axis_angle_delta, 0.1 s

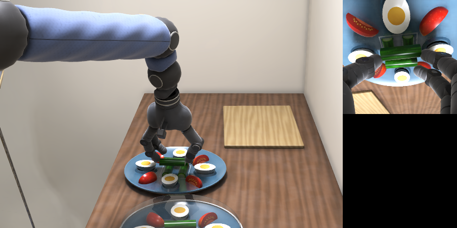R 618 -393 917, 12 32 -94, -86 50 6, 58, tips 0 -41 177, 15 43 178, -15 35 178. Base. Camera 369 -1653 1529, 18 91 -36, 98 -20 -3

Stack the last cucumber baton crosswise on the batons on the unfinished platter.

position: -0.1 -0.2 -0.9; rotation: -0.53 0.53 -0.67 0.1; gripper: 4.3; thumb: 0.0 0.4 -0.1; index: 0.0 -0.5 -0.1; middle: 0.0 0.0 -0.1
base: 0.0 0.0 0.0
